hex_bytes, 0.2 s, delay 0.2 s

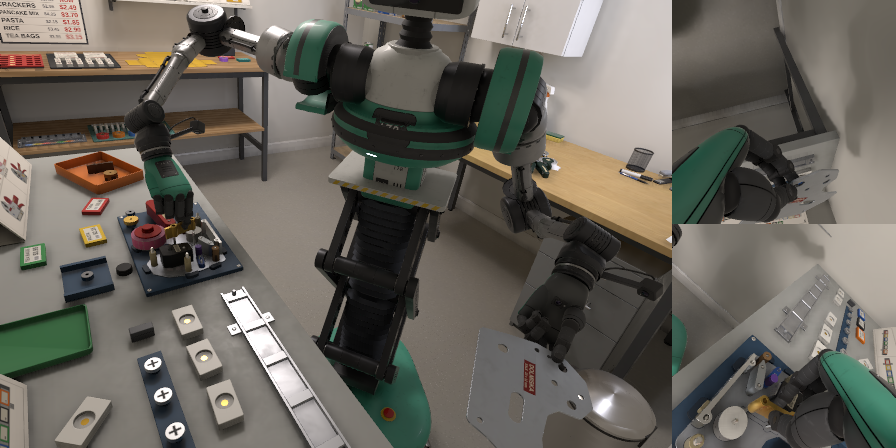R -281 470 745, -1 100 0, 64 0 -76, 0, tips 17 39 124, 19 54 125, 7 45 63, -10 43 55, -22 42 51. L 339 410 386, -51 -9 -85, 19 -98 -2, 0, tips 15 -42 124, 24 -53 125, 7 -53 125, -10 -43 56, -22 -42 51. Base. Camera 537, 5 51 86, 100 -10 0

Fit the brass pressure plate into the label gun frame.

7FB7F38037E07DF825FFF800800800800800800800800800800800800800800800800800800800800800FFF800800800800800800800800800800800800800800800800800800
